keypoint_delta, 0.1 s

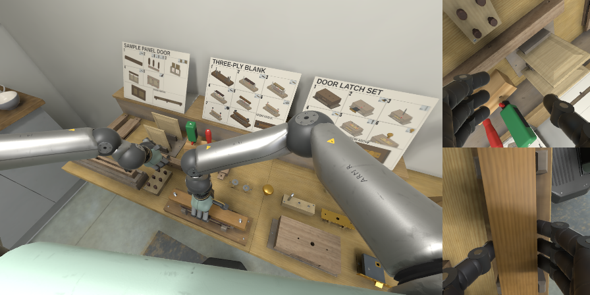R -65 702 250, 3 100 1, -37 2 -93, 39, tips 0 -29 145, 23 28 146, 0 28 146, -23 28 147. L -270 591 444, -4 77 64, -53 -55 64, 62, tips 0 41 145, 23 -38 147, 0 -39 147, -23 -39 147. Base. Head 7 52. Camera 1623, -1 78 62, 100 1 0

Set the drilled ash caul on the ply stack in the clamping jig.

R500499499495501487506500515t500514496i500492498m500492498r500492498 L500499501497498502502503496t500500500i500500500m500500500r500500500 B500500500
